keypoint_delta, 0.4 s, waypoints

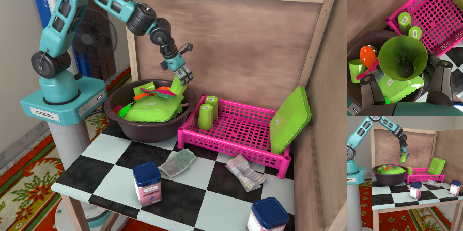R 30 492 956, 35 91 23, 51 2 -86, 60, tips 0 -40 122, 19 35 123, 0 35 123, -19 32 123. Camera 775, -1 58 81, 100 1 0

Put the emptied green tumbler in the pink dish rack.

R609580460595441509566438528t500518498i500491499m500491499r500490498
